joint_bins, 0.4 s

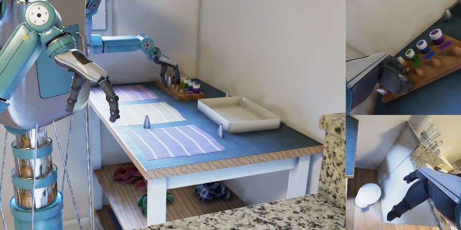R joints 24 31 -8 143 29 -115 31, 401 -250 214, 0 0 -100, 100 0 0, 96, tips 15 -12 123, 21 106 124, 4 106 125. L joints -35 31 60 89 42 -48 11, 158 735 40, 5 8 -99, -55 -83 -10, 35, tips 15 -22 124, 21 -71 126, 4 -72 125. Torso joints 336. Base. Camera 928 -1029 508, -37 88 -31, 92 40 2

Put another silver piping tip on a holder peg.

128 128 128 128 128 128 128 255 128 128 128 128 128 128 128 128 128 121 131 138 140 132 115 133 92 128 128 128 128 128 128 128 128 128 128 128 128 128
